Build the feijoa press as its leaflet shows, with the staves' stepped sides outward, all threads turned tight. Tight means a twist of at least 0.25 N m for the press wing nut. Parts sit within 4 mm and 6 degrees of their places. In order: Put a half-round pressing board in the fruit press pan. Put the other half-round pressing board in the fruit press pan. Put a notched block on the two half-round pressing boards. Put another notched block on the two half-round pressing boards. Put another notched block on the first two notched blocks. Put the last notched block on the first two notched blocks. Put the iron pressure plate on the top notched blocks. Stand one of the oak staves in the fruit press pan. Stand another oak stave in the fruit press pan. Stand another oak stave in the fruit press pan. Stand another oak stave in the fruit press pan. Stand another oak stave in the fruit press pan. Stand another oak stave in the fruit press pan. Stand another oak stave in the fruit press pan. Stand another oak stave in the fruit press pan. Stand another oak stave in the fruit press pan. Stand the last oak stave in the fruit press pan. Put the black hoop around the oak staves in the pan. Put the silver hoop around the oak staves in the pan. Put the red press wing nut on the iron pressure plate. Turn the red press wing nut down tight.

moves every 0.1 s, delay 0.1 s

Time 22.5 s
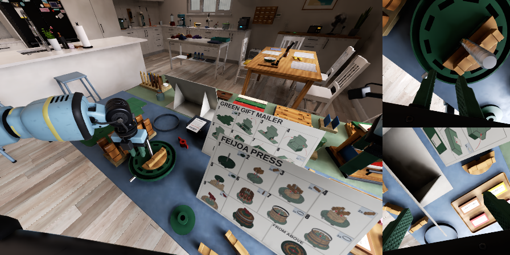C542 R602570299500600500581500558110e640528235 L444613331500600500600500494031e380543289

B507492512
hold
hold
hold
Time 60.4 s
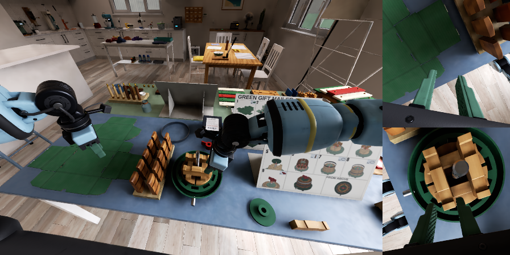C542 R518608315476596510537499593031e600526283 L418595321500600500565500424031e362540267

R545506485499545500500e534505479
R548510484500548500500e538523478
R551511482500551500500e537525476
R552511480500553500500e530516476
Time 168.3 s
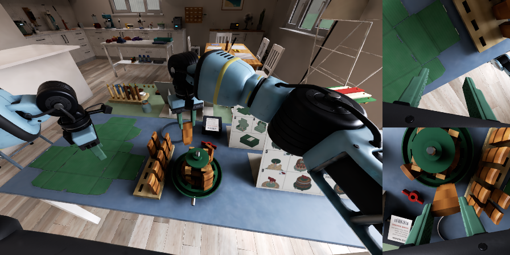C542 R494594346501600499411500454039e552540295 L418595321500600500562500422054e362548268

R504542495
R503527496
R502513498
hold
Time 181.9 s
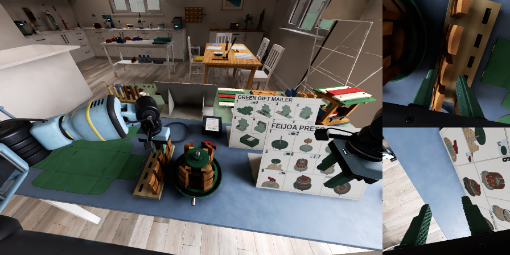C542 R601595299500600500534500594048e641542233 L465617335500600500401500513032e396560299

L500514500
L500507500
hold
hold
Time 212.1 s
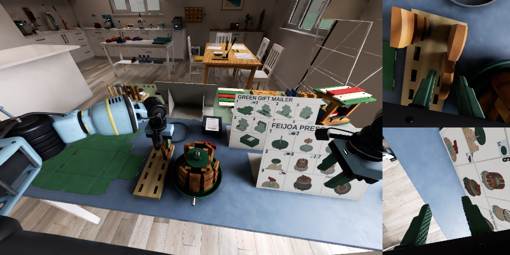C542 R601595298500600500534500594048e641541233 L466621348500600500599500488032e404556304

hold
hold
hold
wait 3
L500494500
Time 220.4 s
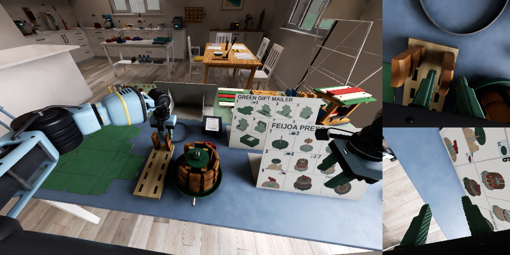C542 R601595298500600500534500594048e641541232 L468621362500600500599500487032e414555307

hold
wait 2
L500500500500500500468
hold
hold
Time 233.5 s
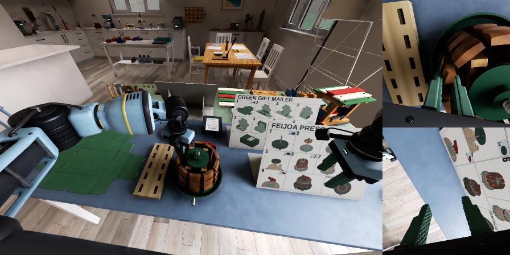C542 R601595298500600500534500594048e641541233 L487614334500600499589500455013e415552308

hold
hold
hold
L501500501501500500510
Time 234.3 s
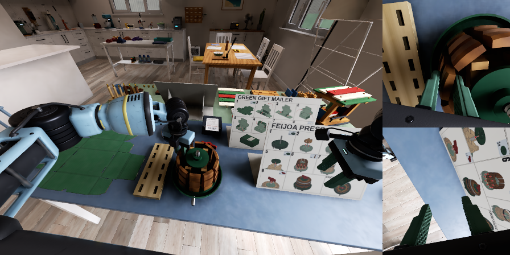C542 R601595299500600500534500594048e641541233 L487614335500600500589500455021e415552308

hold
L499492500
L500482500
L500465500
L500452499
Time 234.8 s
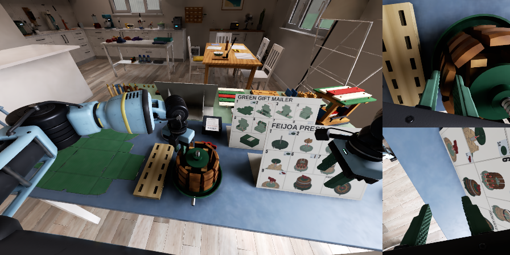C542 R601595298500600500534500594048e641541233 L487609335500600500590500455021e415548308

L500443500
L500442500
L500443500
L500447499
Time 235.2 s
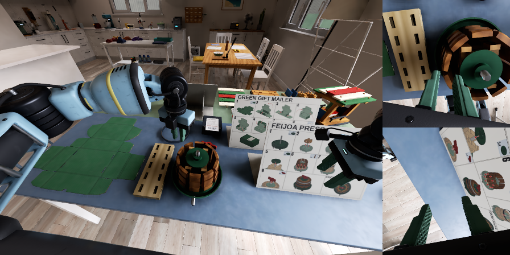C542 R601595299500600500534500594048e641541233 L487582335500600501590500456021e415536308

L500461499
L500476500
L500489500
L500496500
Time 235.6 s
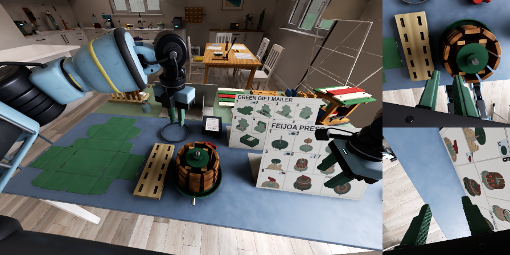C542 R601595299500600500534500594048e641541233 L487570335500600500590500456021e417530307

L500500500
hold
hold
B500498499
B501496498
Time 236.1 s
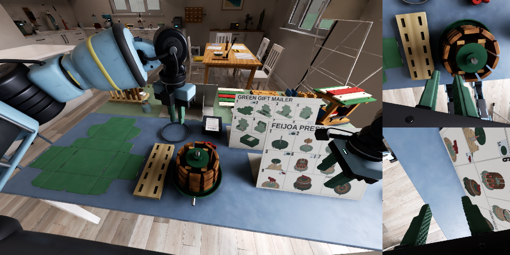C542 R601595298500600500534500594048e642541233 L487570335500600500590500456021e417530307

B503493496
B504489495
B504486493
B505483492
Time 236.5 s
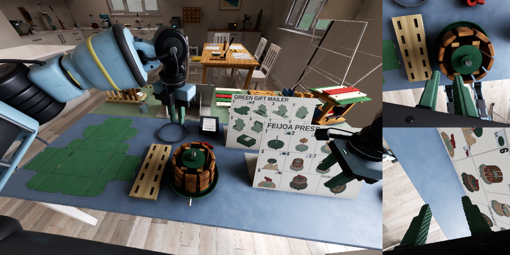C542 R601595298500600500534500594048e641541232 L487570335500600500590500456021e417530307

B506480490
B507478489
B508475487
B509473486
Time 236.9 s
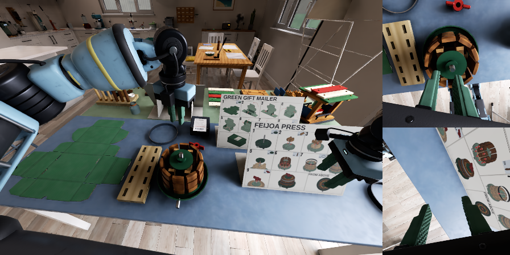C542 R601595298500600500534500594048e642541232 L487570335500600500590500456021e417530307

B509471485
B509469484
B510466484
B511465483
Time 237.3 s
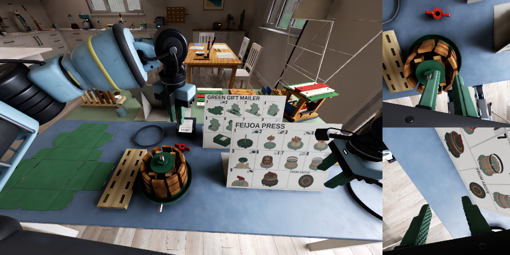C542 R601595299500600500534500594048e642541233 L487570335500600500590500456021e417530307

B511463482
B511462481
B512461480
B512461480
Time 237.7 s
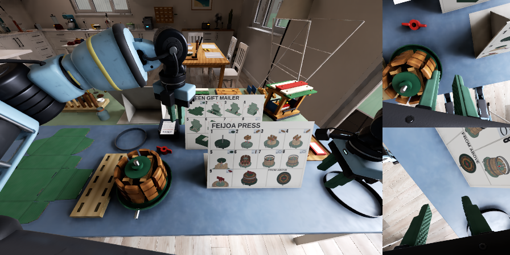C542 R601595299500600500534500594048e639541233 L487570335500600500590500456021e414530306

B512460480
B512460480
B512460480
B512460480
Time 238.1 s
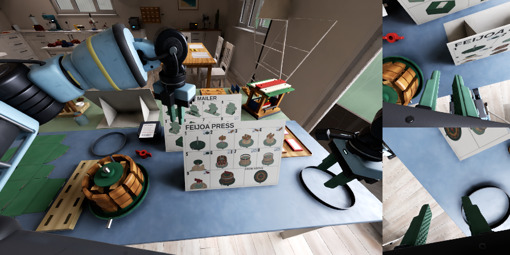C542 R601595299500600500534500594048e639541233 L487570335500600500590500456021e414530306

B512460480
B512461480
B512463481
B511464482
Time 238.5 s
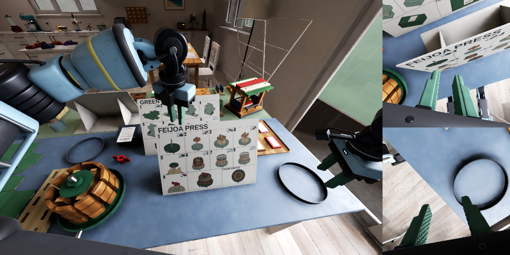C542 R601595299500600500534500594048e641541233 L487570335499600500590501456021e417530307

B510465483
B510467483
B510469484
B509471485
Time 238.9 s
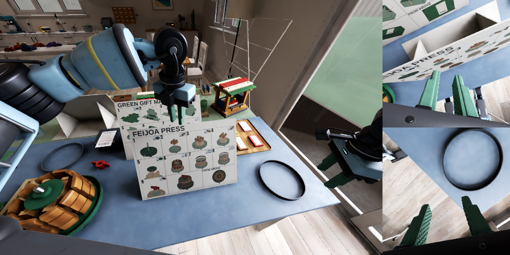C542 R601595299500600500534500594048e639541233 L487570335499600500590501456021e414530306

B508473487
B507476488
B507478489
B506481490
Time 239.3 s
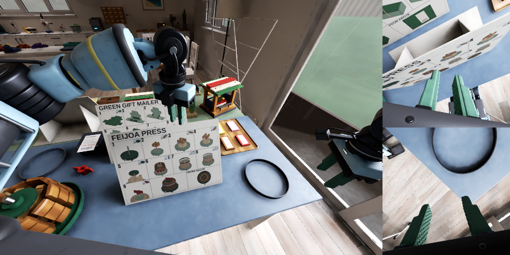C542 R601595299500600500534500594048e640541233 L487570335499600500590501456021e415530307

B505484492
B504487494
B504490495
B503493496
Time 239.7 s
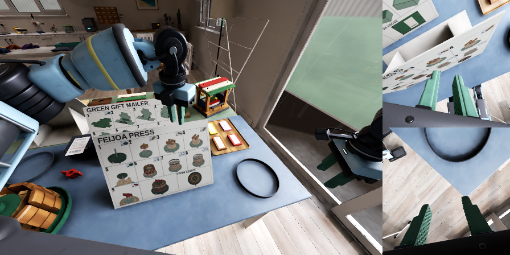C542 R601595299500600500534500594048e641541233 L487570335499600500590501456021e417530307

B501496498
hold
hold
hold
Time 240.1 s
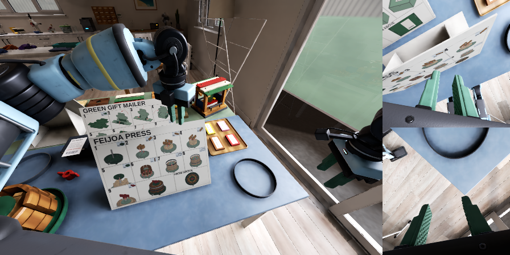C542 R601595299500600500534500594048e641541233 L487570335500600500590501456021e417530307

hold
hold
hold
hold
R500505507501498502503 L507505499501505499529
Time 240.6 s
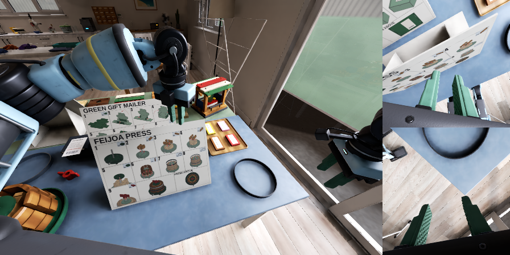C542 R601595299500600500534500594048e641541233 L487570335500600500590500456021e417530307

R499513516502495505500 L517512499502511499500
R498526528502492509500 L532523497503519498500
R498537537503490512500 L545531496505526497500
R498547538503489513500 L552536495505531495500
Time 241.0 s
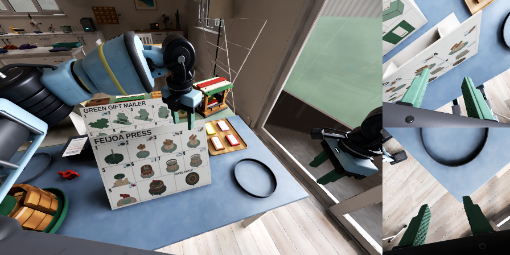C542 R601605309488599502523501597051e640544238 L500579334503600504575501434050e425535309

R499553533503490511500 L554537495505533494500
R499557524502493508500 L554538494504533493500
R499555516502496505500e491519517 L555539493503533493500
R499543508501498503500e493513512 L553541493503531493500
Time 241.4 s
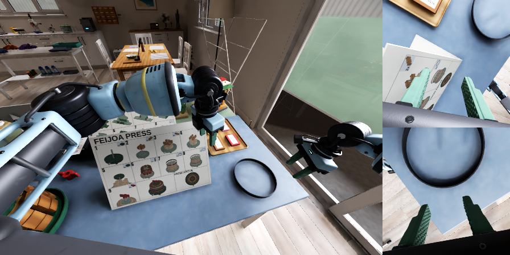C542 R600626320476597502513501599051e635553248 L520593331513599505540500408050e440546310

R500528503 L549544493502529493500
R500514500501500500500 L542549494501525494500
L534555496501521495500
L524558497500515496500
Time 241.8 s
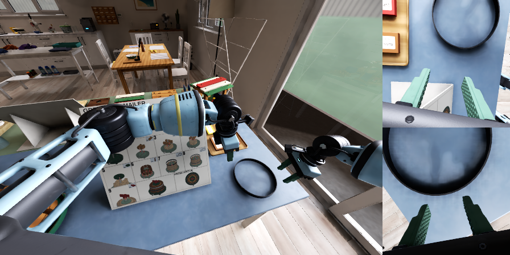C542 R600636321474597503512500599051e634555250 L540613328522597500501500400050e454558307

L515557498500509497500
L507543500501504498500
L502528500
L500514501
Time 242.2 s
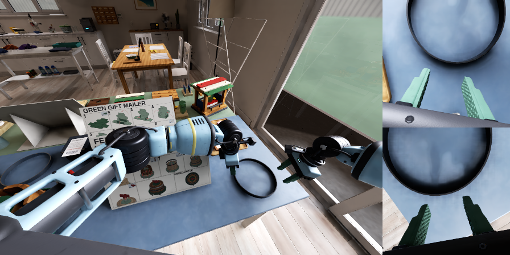C542 R600636321474597503512500599051e634555249 L545634327526597497488500401050e459569304

L500505500500500500500
hold
hold
R500505501 L502505500
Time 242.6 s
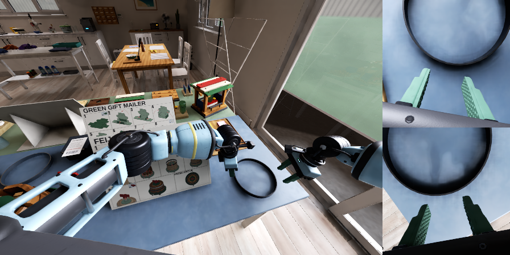C542 R600636321474597503512500599051e634555250 L545636327526597497488500401050e460569303

R500511502 L504512499
R500518501 L504518499
R501520501 L502520500
R500517501 L501518500
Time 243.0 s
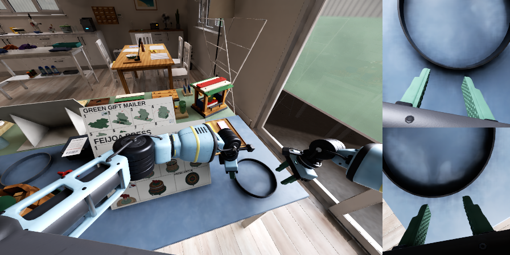C542 R600642321474597503512500599051e633558251 L547643327525597497488500401050e462573301

R500512500 L501512500
R499506500 L501506500
R497502500 L502502499
R495500501 L505500500
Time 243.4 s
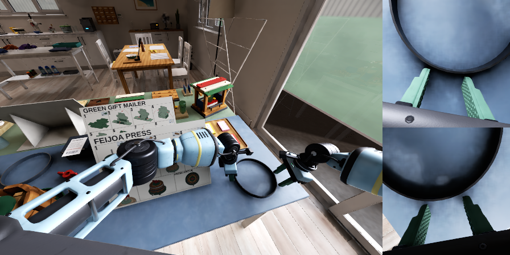C542 R599646321474597503512500599051e632560252 L548646327526597497488500401050e464574300

R493500501 L507500499
R492500501 L508500498
R491500501 L509500499
R490500501
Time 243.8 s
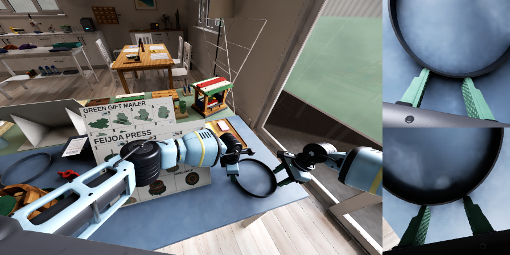C542 R599646322476597503513500599051e632560253 L549646327524597497488500401050e467574299

L509500498
hold
hold
R490493501 L509493498
R489484501 L509484498
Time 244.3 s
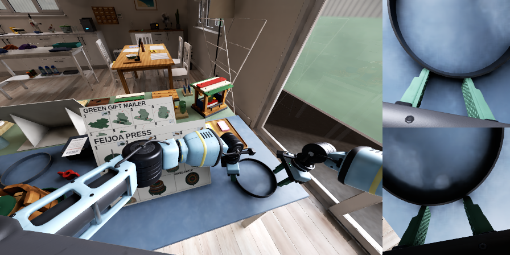C542 R599646322477597503513500599051e632560253 L549646327523597497488500401050e467574299

R488469500 L507467496
R486457498 L505455494
R482449495e507479491 L501447491
R478448491e506479492 L497446487
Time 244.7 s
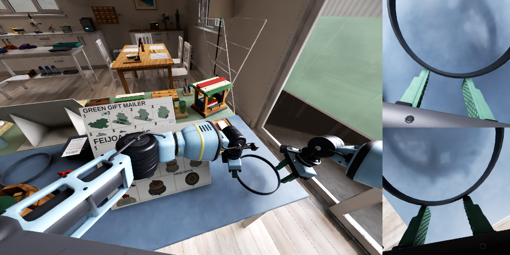C542 R597629321477597503513500599051e635553249 L547629326523597498488500401050e462566304

R472450487 L491448484
R468453484 L487451480
R463457481 L482455477
R460460478 L479458475
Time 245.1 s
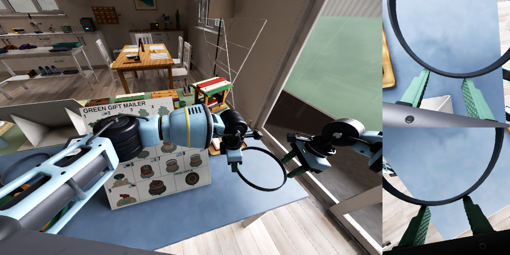C542 R589611315477597503513500599051e637546245 L540612321523597498488501401050e449556309

R457463476 L476462473
R456465475 L474463472e466482504
R455466475e498487504 L474464471e467482502
R455466475e497485506 L474464471
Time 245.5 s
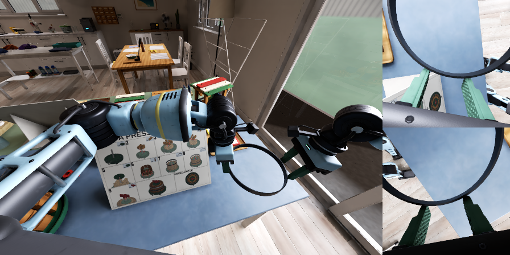C542 R575596305477597503513500599051e637541245 L526597310523597498488501401050e434547311

R456466475 L474465471
R458470477501499504500 L476469473
R467486483 L485485480
R478503491 L496502488
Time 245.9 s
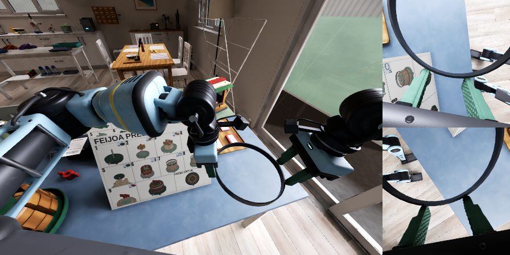C542 R561584295478597503512500599051e635536248 L512584300523597499489501401050e423542310

R486512497 L505512494
R490512500 L508512497
R490508500 L509507497
hold
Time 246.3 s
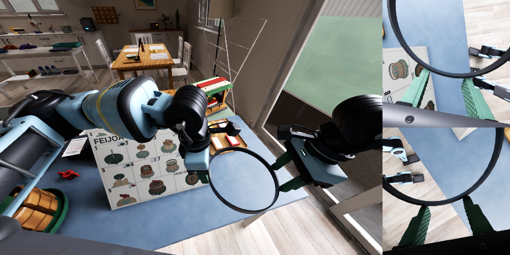C542 R559588293478597502512501599051e635538249 L510589299522597498489500401050e421545309

hold
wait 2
B500501500
B499503500
B499505500
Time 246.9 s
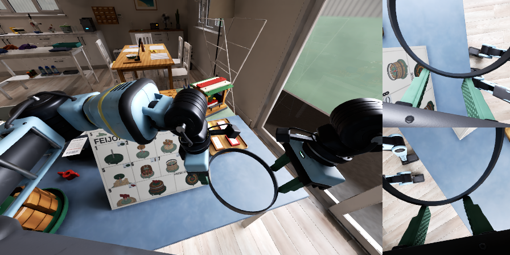C542 R559589293478597502512501599051e635538249 L509589299522598498489500401050e421545309

B498507500
B498509500
B498511500
B497513500
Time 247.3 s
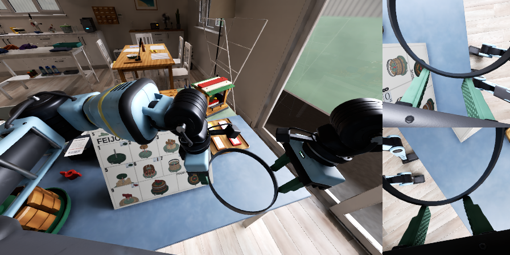C542 R559589293478597502512501599051e634538249 L510589299522598498489500401050e420545309

B496515500
B496518499
B496519499
B495521500
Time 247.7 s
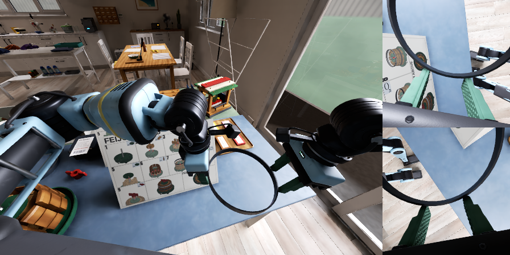C542 R559589293477597502512501599051e634538249 L509589299522598498489500401050e420545309

R491499501 B495522500
B495524500
B494526499
B493528499
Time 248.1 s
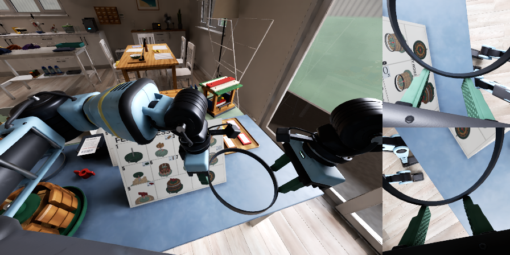C542 R559589293477597502512501599051e635538249 L510589299522598498489500401050e421545309

B493529500
B493530500
B493532499
B493533499
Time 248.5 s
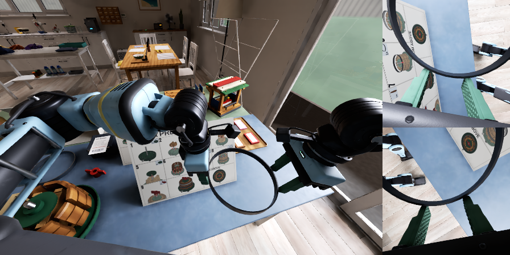C542 R559589293477597502512501599051e635538249 L510589299522598498489500401050e421545309

B492535500
B492536500
B492536499
B492537499
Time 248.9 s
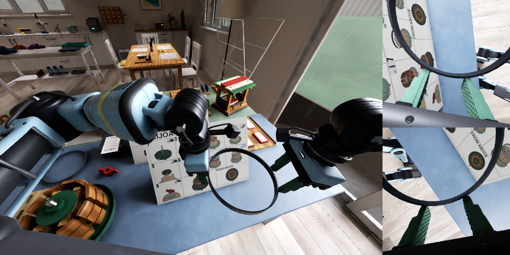C542 R559589293478597502512501599051e635538249 L510589299522598498489500401050e422545310

B491538499
B491539500
B491540500
B491540499
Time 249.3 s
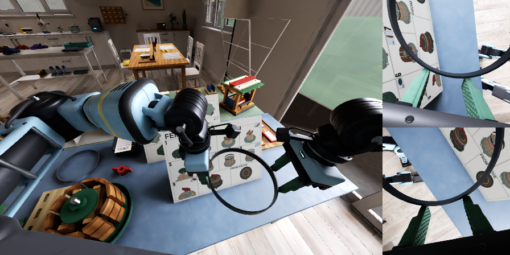C542 R559589293477597502512501599051e633538248 L510589299522598498489500401050e419545309

B491540499
B491541499
B490541500
B490541500
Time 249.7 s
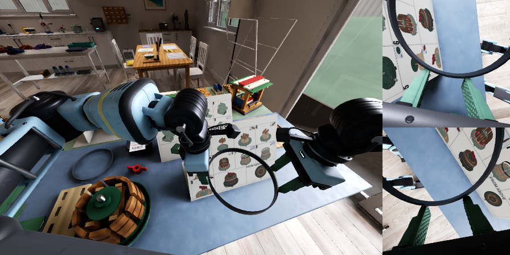C542 R559589293477597502512501599051e633538248 L510589299522598498489500401050e419545309

B491541499
B491541499
B491541499
B491541500
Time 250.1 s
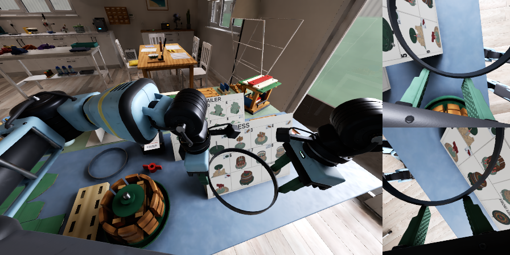C542 R559589293477597502512501599051e633538248 L510589299522598498489500401050e419545309

B491540499
B491540499
B491539499
B491538500
